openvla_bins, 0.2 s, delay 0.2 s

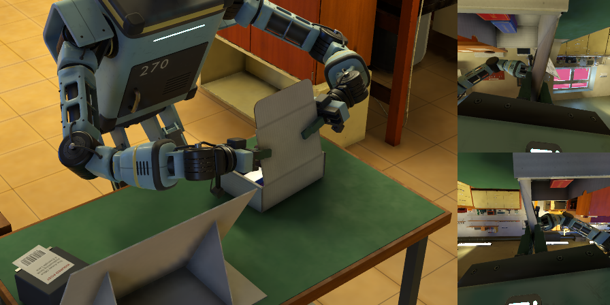R 87 1 1842, 73 -12 67, -68 -18 71, 6. L 189 -50 1926, -68 59 -44, 65 19 -74, 11. Base. Camera 1145, 0 -84 -54

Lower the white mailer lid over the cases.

123 128 134 112 136 115 0 123 128 134 111 136 116 1 128 128 128
